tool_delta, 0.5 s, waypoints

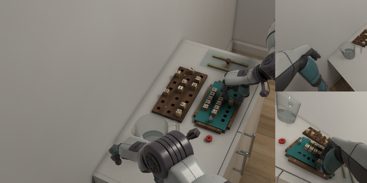R 260 1190 971, -6 100 4, -85 -7 52, 10, tips 21 37 153, 23 78 155, 9 55 79. L -77 935 528, -1 100 -1, 76 0 -65, 119, tips 22 14 152, 30 -130 154, 6 -130 154. Camera 1242, -7 75 65, 100 9 0

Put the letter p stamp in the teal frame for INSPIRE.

R538558479500500499501t500499500i500501500m500499510 L500500500
